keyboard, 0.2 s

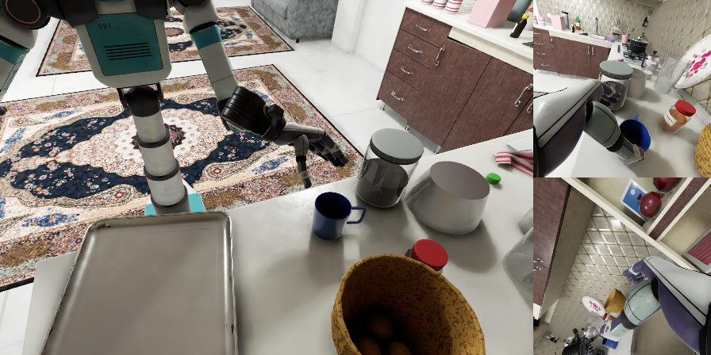R -439 291 384, 99 -12 11, 11 4 -99, 93, tips 15 -10 122, 21 103 119, 4 105 123, -13 105 119, -28 101 98. L 146 439 480, 48 65 -59, -78 1 -62, 93, tips 15 10 122, 21 -103 119, 4 -105 123, -13 -106 119, -28 -102 98. Camera 595, 3 69 72, 100 -4 0

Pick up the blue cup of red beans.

R> a2 L> d3 f14 s9
